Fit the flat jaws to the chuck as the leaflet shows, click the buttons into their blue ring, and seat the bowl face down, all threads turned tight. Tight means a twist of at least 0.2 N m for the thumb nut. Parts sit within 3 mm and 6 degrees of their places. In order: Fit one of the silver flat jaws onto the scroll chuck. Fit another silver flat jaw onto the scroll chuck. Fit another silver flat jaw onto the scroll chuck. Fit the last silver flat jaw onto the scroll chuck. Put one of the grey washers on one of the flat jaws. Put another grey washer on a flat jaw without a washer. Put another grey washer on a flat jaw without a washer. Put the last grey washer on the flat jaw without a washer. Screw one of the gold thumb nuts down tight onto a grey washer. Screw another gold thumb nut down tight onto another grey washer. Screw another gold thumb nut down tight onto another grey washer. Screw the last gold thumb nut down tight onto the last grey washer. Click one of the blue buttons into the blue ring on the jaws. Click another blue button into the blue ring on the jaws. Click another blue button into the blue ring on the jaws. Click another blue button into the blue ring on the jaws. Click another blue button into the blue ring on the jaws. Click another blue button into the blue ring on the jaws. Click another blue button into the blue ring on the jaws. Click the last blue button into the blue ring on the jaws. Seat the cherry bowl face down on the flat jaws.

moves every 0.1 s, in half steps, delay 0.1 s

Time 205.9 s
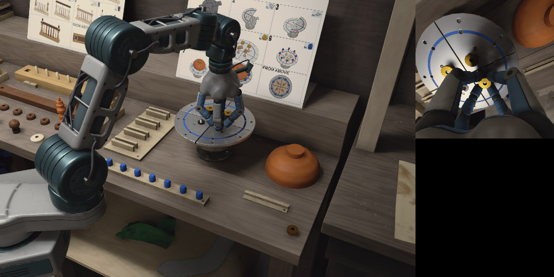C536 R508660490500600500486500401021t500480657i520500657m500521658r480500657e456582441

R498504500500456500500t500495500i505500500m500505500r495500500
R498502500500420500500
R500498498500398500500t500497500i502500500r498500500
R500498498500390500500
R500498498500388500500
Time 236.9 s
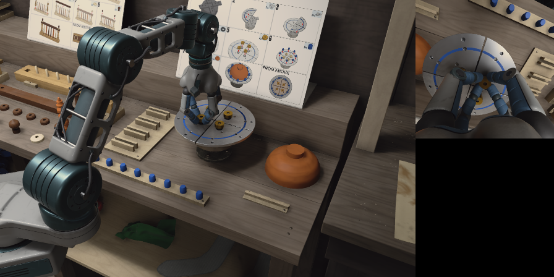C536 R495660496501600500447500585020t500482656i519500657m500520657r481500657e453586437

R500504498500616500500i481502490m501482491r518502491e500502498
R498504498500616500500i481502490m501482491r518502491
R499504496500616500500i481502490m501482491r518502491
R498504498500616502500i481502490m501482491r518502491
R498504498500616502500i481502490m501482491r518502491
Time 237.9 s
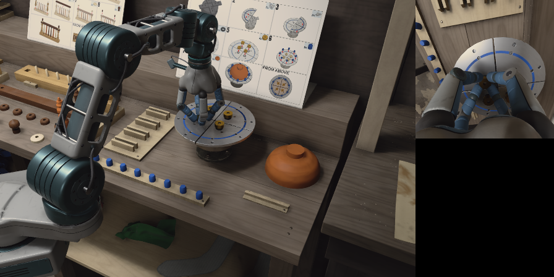C536 R495660496501600500600499506020t500482656i519500657m500520657r481500657e452583438

R498504498500614502500i481502490m501482491r518502491
R498506500500616500500i480503490m501482491r517503492
R498504500500616500500i480503489m501482491r517503491
R498504500498616502500i480503489m501482491r517503491e502504502
R500506500500616502500i480503489m501482491r517503491
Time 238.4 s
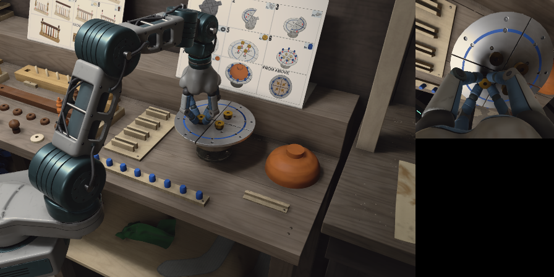C536 R495660496501600500557500418020t500482656i519500657m500520657r481500657e452583439

R498504500500590500500i481503489m501482491r517503491
R498504500500546500500i481503490m501482491r517503492
Ri480503490m501482491r517503492
Ri480503490m501482491r517503492
Ri480503490m501482491r517503492
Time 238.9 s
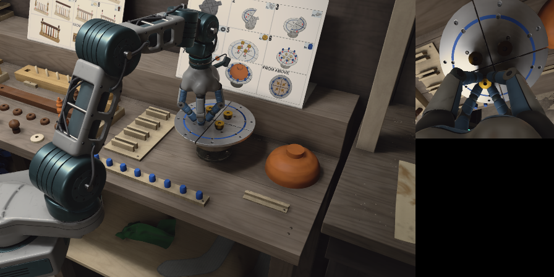C536 R495660496500600500498500400020t500482656i519500657m500520657r481500657e452583439

R500500500500500500500i480503490m501482491r517503492
Ri480503490m501482491r517503492
Ri480503490m501482491r518503492
Ri480503490m501481491r518503491
R500500500i480503490m501481491r518503491
Ri480503489m501481491r518503491
Ri480503489m501482491r518503491
Ri480503489m501482491r518503491
Rt500508496i481503490m501482491r517503491
R500502500t500504498i491501496m500491496r508501496
R498504500500498500500t500499500i501500500m500501500r499500500
R498506500500496500500t500498500i502500500m500502500r498500500
R498506500500496502500t500496500i504500500m500504500r496500500
R498504500500470502500t500496500i504500500m500504500r496500500
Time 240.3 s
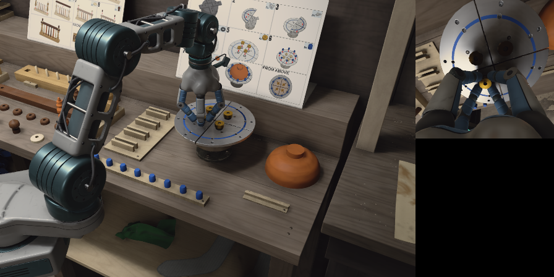C536 R495660496500600500500500400024t500480657i522500658m500522657r479500658e452583439

R500500500500432500500
R500498498500402498500i502500500m500501500r497500500
R500498498500392500500t500498501
R500498498500388500500i501500500
R502500498500388500500m500501500
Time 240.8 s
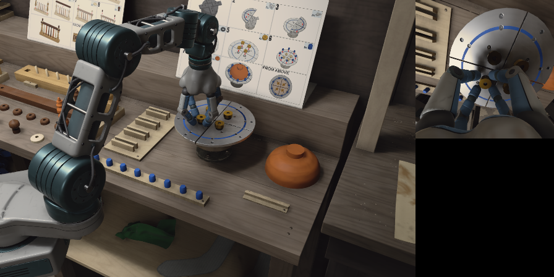C536 R495660496500600500566500425031t500476657i525500658m500525657r475500658e452583439

R500500498500388500500t500499500
R500500498500386500500
R500500500500386500500e503510494
R500500500500388500500
R500500500498388500500
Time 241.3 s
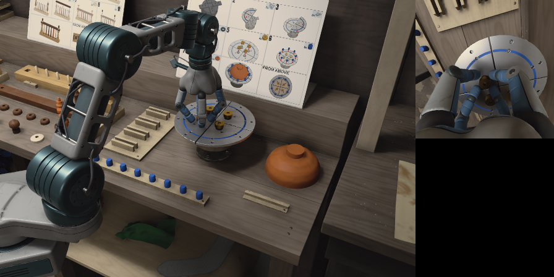C536 R495660496500600500598500517033t500474657i526500658m500526658r474500658e453584438

R500500500500386500500
R500500502500386500500
R500500498500388500500
R500500500500388500500
R500500502500388500500
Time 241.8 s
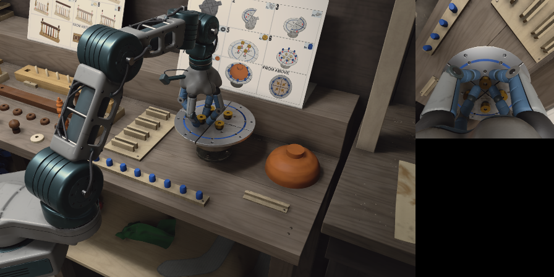C536 R495660496500600500537500593033t500474657i526500658m500526658r474500658e453585437

R500500500500386500500
R500500500500386500500e502508498
R500500500500388500500
R500500498500388498500
R500500500500388498500
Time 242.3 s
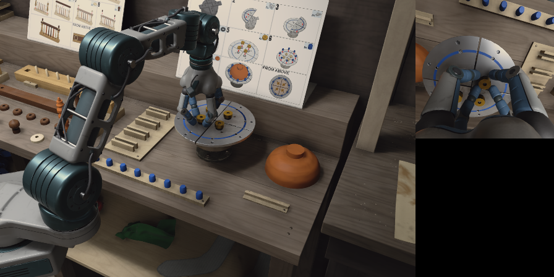C536 R495660496499600500440500580033t500474657i526500658m500526658r474500658e454586437

R500500500500388500500
R500500500500386500500
R500500500500386500500e501510496
R500498500500388500500
R500500500500388500500
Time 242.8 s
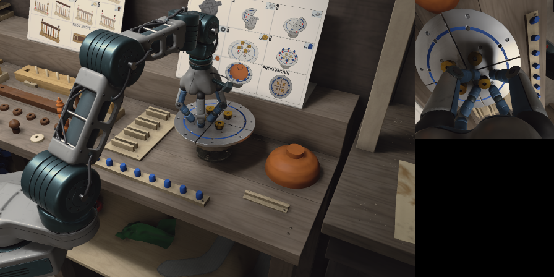C536 R495660496500600500401500490033t500474657i526500658m500526658r474500658e454587437

R500500500500416500500
R498500500500458498500
hold
R500500500500500500500
hold
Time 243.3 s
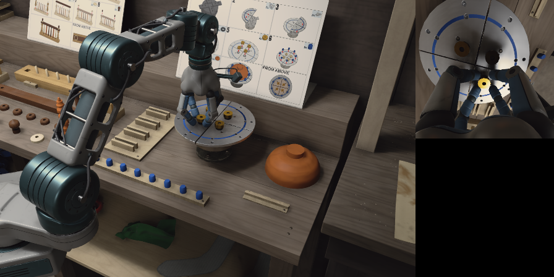C536 R495660496500600500417500444033t500474657i526500658m500526658r474500658e453588437

hold
R500500500500502500500t500505500i494500500m500495500r505500500
R500500500500504500500
R500500500500506500500t500505500i494500500m500495500r505500500
Rt500499500i494500500m500495500r505500500
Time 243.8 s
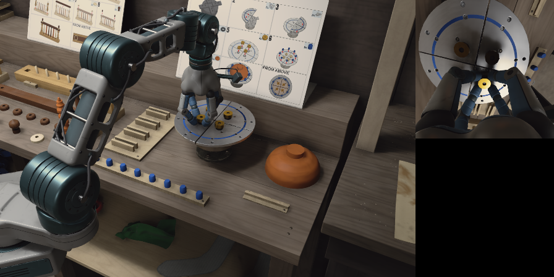C536 R495660496500600500416500446026t500478658i522500658m500523658r478500658e454588437

R500500500500504500500t500499500i499500500m500495500r501500500
R500500500500512500500t500501500i497500499m500499500r502500500
R500500500500544500500t500509497i487500494m500490495r512500495
R500500500500578500500t500515493i477500488m500480489r522500488
R500500500500600500500t500519490i471500482m500473483r528500483
